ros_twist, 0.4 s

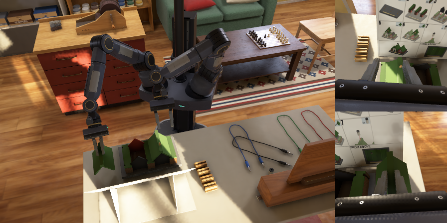R 690 -204 147, 67 40 -62, 51 -86 0, 15. L 533 70 237, 65 32 -69, 44 -90 0, 50. Base. Camera 1318 340 1148, -68 -22 -70, -27 96 -4

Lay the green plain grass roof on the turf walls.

right_twist: {linear: {x: -0.079, y: 0.122, z: 0.150}, angular: {x: 0.00, y: -0.01, z: -0.04}}
right_gripper: {position: 0.000}
left_twist: {linear: {x: 0.078, y: 0.217, z: -0.049}, angular: {x: 0.01, y: -0.03, z: -0.15}}
left_gripper: {position: 0.050}
cmd_vel: {linear: {x: 0.000, y: 0.000}, angular: {z: 0.000}}
